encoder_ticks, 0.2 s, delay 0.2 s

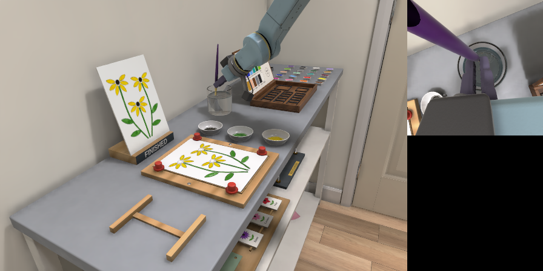R joints 12 47 2 99 7 -19 1, 734 -127 97, 76 -14 -63, -17 -99 1, 7. Torso joints 503. Camera 304 664 355, 48 -76 -44, -86 -51 -5
2187,2581,2072,3171,2125,1835,2056,7,503

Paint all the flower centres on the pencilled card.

2212,2561,2085,3223,2114,1799,2067,0,503
